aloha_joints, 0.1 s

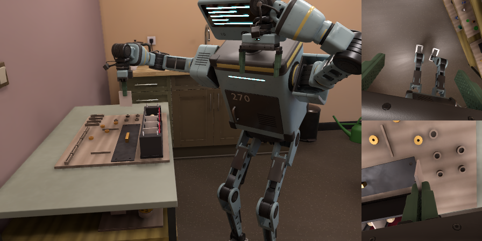R joints -26 90 72 103 94 -107 61, 390 -545 175, 1 -1 -100, -73 -68 0, 3. L joints 146 36 -73 103 122 -115 78, 401 161 353, 0 0 -100, 0 -100 0, 110. Torso joints 387. Base. Camera 1320 579 546, -72 -60 -34, -63 78 -3
[2.541, 0.620, -1.271, 1.794, 2.126, -2.005, 1.360, 1.00, -0.451, 1.577, 1.260, 1.797, 1.636, -1.873, 1.067, 0.02, 0.387, 0.000, 0.000, 0.000]

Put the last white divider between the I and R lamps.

[2.541, 0.621, -1.271, 1.794, 2.125, -2.004, 1.359, 1.00, -0.421, 1.612, 1.254, 1.932, 1.718, -1.876, 1.245, 0.00, 0.387, 0.000, 0.000, 0.000]
